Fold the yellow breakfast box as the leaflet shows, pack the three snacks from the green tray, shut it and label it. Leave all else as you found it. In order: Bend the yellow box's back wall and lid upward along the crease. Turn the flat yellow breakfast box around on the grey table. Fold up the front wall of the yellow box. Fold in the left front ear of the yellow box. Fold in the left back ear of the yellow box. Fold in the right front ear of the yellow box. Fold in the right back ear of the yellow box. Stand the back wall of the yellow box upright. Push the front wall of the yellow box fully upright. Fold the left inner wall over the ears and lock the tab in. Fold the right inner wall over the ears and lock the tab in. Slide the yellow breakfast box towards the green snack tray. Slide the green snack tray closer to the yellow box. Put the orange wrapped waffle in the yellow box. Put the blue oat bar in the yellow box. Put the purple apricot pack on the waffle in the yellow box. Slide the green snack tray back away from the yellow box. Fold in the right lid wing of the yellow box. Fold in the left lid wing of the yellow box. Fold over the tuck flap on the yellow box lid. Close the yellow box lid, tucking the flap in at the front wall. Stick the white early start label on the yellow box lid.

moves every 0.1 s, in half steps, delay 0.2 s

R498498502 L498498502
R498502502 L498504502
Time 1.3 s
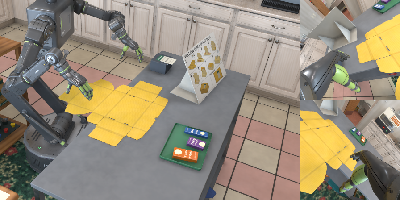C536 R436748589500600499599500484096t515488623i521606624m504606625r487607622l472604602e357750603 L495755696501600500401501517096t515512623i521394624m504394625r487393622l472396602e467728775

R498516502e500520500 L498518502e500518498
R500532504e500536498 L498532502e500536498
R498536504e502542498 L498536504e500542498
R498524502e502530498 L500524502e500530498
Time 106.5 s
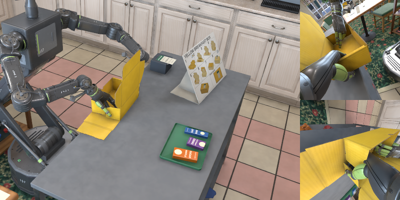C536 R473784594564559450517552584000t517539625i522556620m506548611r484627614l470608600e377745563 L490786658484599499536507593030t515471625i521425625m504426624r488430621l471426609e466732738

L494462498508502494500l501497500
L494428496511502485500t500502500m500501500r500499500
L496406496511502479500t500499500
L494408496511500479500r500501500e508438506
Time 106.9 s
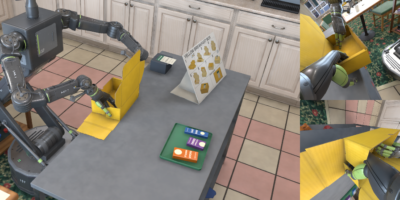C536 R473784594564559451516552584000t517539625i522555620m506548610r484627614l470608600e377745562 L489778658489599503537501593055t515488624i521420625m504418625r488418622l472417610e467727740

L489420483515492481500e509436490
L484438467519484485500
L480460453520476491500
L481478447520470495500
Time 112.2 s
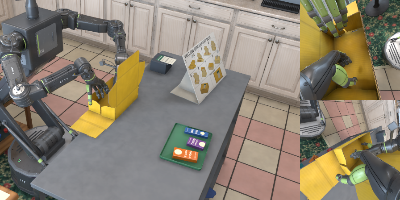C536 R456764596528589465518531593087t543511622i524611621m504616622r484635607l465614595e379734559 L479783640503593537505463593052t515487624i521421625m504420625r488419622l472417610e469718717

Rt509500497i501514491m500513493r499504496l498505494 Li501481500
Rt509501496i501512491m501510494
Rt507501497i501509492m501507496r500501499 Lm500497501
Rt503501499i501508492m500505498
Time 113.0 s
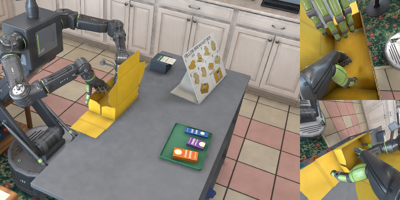C536 R456764596528589465518531593096t561512617i526641600m504642610r482645597l462623585e379734559 L479783640502593537505463593053t515487624i521418625m504419626r488419622l472417610e469718717

R459468482510528505500t503500499m500504498
R453490482514534505500m500504497 Li500485500
R453504484514536505500t503500499m500504497
R453506486512536507500t503500499m500504496
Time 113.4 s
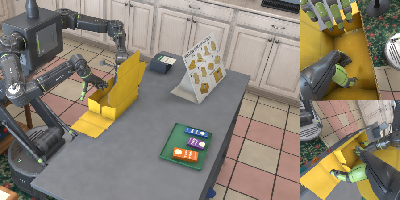C536 R449758593520592466533526591096t564512615i527643597m504648607r482645597l462623585e372733555 L479783640502593537505463593053t515487624i521419625m504419626r488419622l472417610e469718717

R455506488512536507500t503499499m500504497 Lm501500500
R456506490514536505500t503497499m500502498 Li501485499
R456506490514536505500t503495499 Lm501500499
R458506492514536507500t503496499 Lm500501499
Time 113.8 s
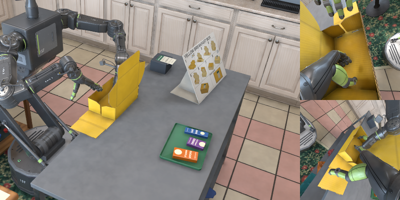C536 R439759590508595471556520580096t567511614i527643597m504654602r482645598l462623585e361733552 L479783640502593537505463593053t515487624i521419626m504418626r488419622l472417610e469718717

R460506496512536507500t503497499e450488489
R460506498512536505500t503500499 Li501485500m499501500
R460508498512536505500t503498499
R460512498514536503500t503497498
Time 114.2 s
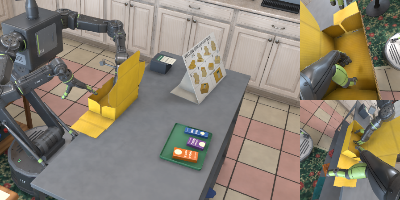C536 R429761589497598479575516564096t571506613i527643597m504653602r482645598l462623585e350731550 L479783639502593537505463593052t515487624i521420625m504419625r488419622l472417610e469718717

R458516500512536501500t503497498
R456524500512538501500t504498497
R452536502512538497500t504498497
R446550503510536493500t504499497
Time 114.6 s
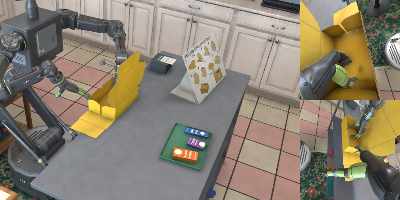C536 R421764588492599489588512546096t574504611i527643597m504653602r482645598l462623585e340729549 L479783640502593537505463593052t515487624i521419625m504420625r488419622l472417610e469718717

R440568503509532488500t504500497
R438580503507528486500t504500498
R442580503509522486500t504500498
R448576501509518484500t504501497
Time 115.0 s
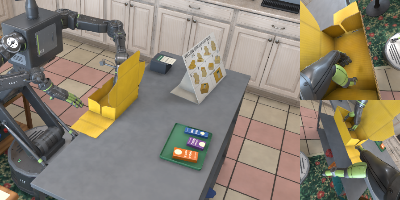C536 R408777588497600499598503518096t580503607i527643597m504653602r482645598l462623585e317718552 L479783640502593537505463593052t515487624i521419625m504420625r488419622l472417610e469718717

R460572502505518486500t506503495 Li502486500
R478570505501520490500t506503495
R494566508496520492500t504501497
R508572502494514494500t504500497
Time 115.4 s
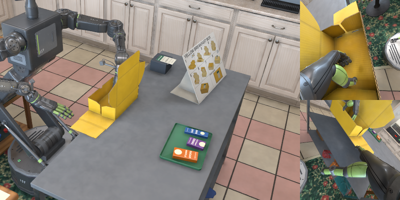C536 R398792588506600503600494506096t585504604i527643597m504653602r482645598l462623585e312711554 L479783640502593537505463593052t515487624i521419625m504420625r488419622l472417610e469718717

R518576493496506496500t504500497
R516556493t505500495
Rt508500492
Rt512501486 Li501486500
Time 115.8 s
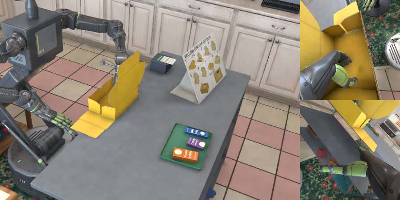C536 R399808588511599500599489496096t591505599i527643597m504653602r482645598l462623585e316724553 L479783640502593537505463593052t515487624i521419625m504420625r488419622l472417610e469718717

Rt514502483
R502498500t512506483
Rt510510483
Rt506515487
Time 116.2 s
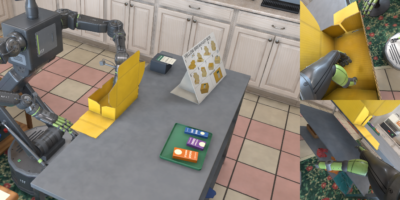C536 R399810588511599500599489496096t604506585i527643597m504653602r482645598l462623585e316726553 L479783640502593537505463593052t515487624i521419626m504420625r488419622l472417610e469718717

R504498500t502517490
Rt500517492
Rt499514493
Rt500509494 Li501487499
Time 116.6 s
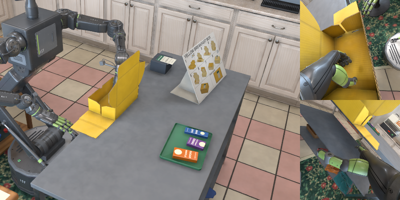C536 R400810588511599499599489496096t614526566i527643597m504653602r482645598l462623585e317726553 L479783640502593537505463593052t515487624i521419626m504420625r488419622l472417610e469718717

Rt501505494
R510498497t501503496
R529498485 Li502487500
R545494474t500502498e524512495
